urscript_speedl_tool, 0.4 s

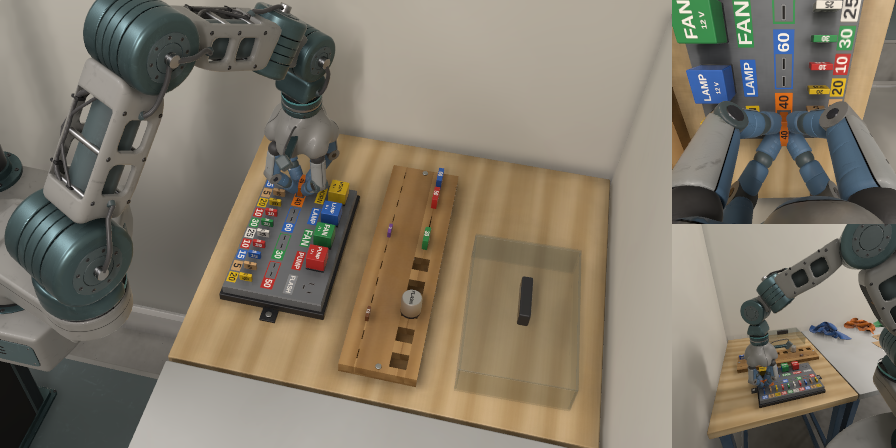R -47 982 952, -2 100 1, -52 -2 85, 9, tips 0 -14 155, 14 0 156, 0 14 156, -14 0 156. Base. Camera 1833, 1 75 66, 100 -1 0

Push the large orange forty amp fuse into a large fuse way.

speedl(in_tool([0.000, 0.002, -0.007, 0.00, 0.00, 0.00]), a=5)
rq_move(255)
set_thumb([0.000, -0.017, 0.016])
set_index([0.022, 0.000, 0.032])
set_middle([0.000, 0.022, 0.035])
set_ring([-0.022, 0.000, 0.032])
set_base([0.000, 0.000, 0.000])
